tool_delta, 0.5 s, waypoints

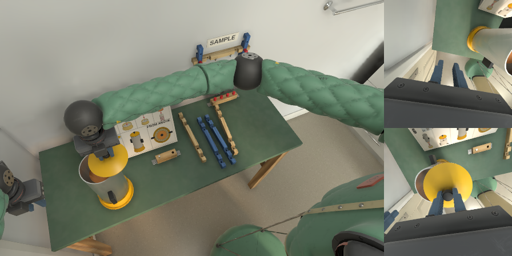R -233 694 318, 0 100 0, 92 0 40, 23. L -421 741 170, 0 100 0, 92 0 40, 24. Base. Camera 1051, 5 85 52, 100 -6 0

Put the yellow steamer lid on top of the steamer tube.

R500500499500500500477 L500501499 B500500500
